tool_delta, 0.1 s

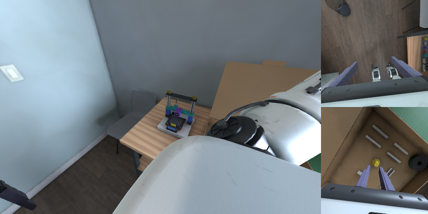R 530 480 349, 0 100 0, -1 0 -100, 34. L -402 399 33, 0 100 0, 50 0 87, 128. Base. Head -60 34. Camera 591, 0 57 82, 100 0 0

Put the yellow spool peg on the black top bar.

R504507523499500497500 L500500500500500500500 B500500500 E501500
